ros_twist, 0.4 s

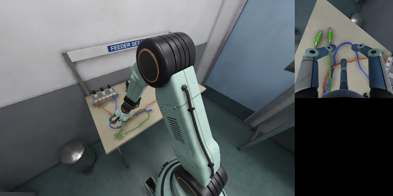R 446 129 81, 23 47 -85, 97 -7 22, 46, tips 0 -31 147, 27 16 147, -27 15 147. Base. Camera 38 163 682, 57 -41 -71, -58 -81 0

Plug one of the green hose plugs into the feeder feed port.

twist: {linear: {x: -0.059, y: 0.024, z: -0.061}, angular: {x: -0.05, y: 0.22, z: 0.60}}
gripper: {position: 0.046}
thumb: {thumb_x: 0.000, thumb_y: 0.000, thumb_z: 0.000}
index: {index_x: 0.000, index_y: 0.000, index_z: 0.000}
middle: {middle_x: 0.000, middle_y: 0.000, middle_z: 0.000}
cmd_vel: {linear: {x: 0.000, y: 0.000}, angular: {z: 0.000}}
